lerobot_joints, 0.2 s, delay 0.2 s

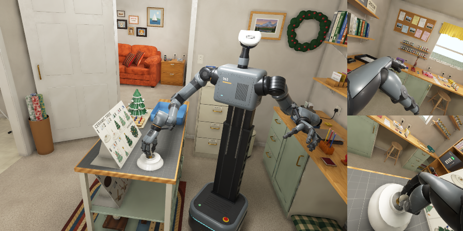R joints 12 42 -27 100 20 -61 41, 592 -287 78, -2 1 -100, 100 -9 -2, 13, tips 16 32 123, 25 62 125, 6 62 124, -13 56 121. L joints -52 17 44 140 -112 28 -137, 369 420 338, 82 -33 -46, -47 -86 -22, 96, tips 17 13 122, 29 -106 123, 6 -107 125, -18 -107 121. Torso joints 800. Base. Camera 1453 450 836, -75 -51 -41, -58 81 5
{"right_j1.pos": 12.1, "right_j2.pos": 41.7, "right_j3.pos": -27.0, "right_j4.pos": 100.0, "right_j5.pos": 20.3, "right_j6.pos": -61.5, "right_j7.pos": 40.9, "right_grip.pos": 14, "right_thumb_x.pos": 15.6, "right_thumb_y.pos": 31.7, "right_thumb_z.pos": 122.9, "right_index_x.pos": 24.8, "right_index_y.pos": 61.5, "right_index_z.pos": 124.8, "right_middle_x.pos": 5.6, "right_middle_y.pos": 61.7, "right_middle_z.pos": 123.8, "right_ring_x.pos": -13.3, "right_ring_y.pos": 55.6, "right_ring_z.pos": 121.0, "left_j1.pos": -52.1, "left_j2.pos": 17.0, "left_j3.pos": 44.0, "left_j4.pos": 140.0, "left_j5.pos": -112.2, "left_j6.pos": 28.4, "left_j7.pos": -136.7, "left_grip.pos": 100, "left_thumb_x.pos": 16.8, "left_thumb_y.pos": 12.6, "left_thumb_z.pos": 122.0, "left_index_x.pos": 29.1, "left_index_y.pos": -106.0, "left_index_z.pos": 123.5, "left_middle_x.pos": 5.6, "left_middle_y.pos": -106.9, "left_middle_z.pos": 124.6, "left_ring_x.pos": -18.0, "left_ring_y.pos": -107.0, "left_ring_z.pos": 121.0, "t1.pos": 800.2, "forward.pos": 0.0, "left.pos": 0.0, "turn_left.pos": 0.0}

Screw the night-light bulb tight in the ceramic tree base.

{"right_j1.pos": 17.6, "right_j2.pos": 23.8, "right_j3.pos": -25.9, "right_j4.pos": 89.6, "right_j5.pos": -7.1, "right_j6.pos": -89.1, "right_j7.pos": 80.2, "right_grip.pos": 0, "right_thumb_x.pos": 18.5, "right_thumb_y.pos": 45.1, "right_thumb_z.pos": 118.5, "right_index_x.pos": 23.9, "right_index_y.pos": 50.7, "right_index_z.pos": 121.1, "right_middle_x.pos": 5.6, "right_middle_y.pos": 58.7, "right_middle_z.pos": 122.8, "right_ring_x.pos": -13.9, "right_ring_y.pos": 56.3, "right_ring_z.pos": 121.0, "left_j1.pos": -52.2, "left_j2.pos": 17.0, "left_j3.pos": 44.0, "left_j4.pos": 140.1, "left_j5.pos": -112.1, "left_j6.pos": 28.4, "left_j7.pos": -136.7, "left_grip.pos": 100, "left_thumb_x.pos": 16.8, "left_thumb_y.pos": 12.6, "left_thumb_z.pos": 122.0, "left_index_x.pos": 29.1, "left_index_y.pos": -105.9, "left_index_z.pos": 123.5, "left_middle_x.pos": 5.6, "left_middle_y.pos": -106.9, "left_middle_z.pos": 124.6, "left_ring_x.pos": -18.0, "left_ring_y.pos": -107.0, "left_ring_z.pos": 121.0, "t1.pos": 800.2, "forward.pos": -0.1, "left.pos": 0.0, "turn_left.pos": 0.0}
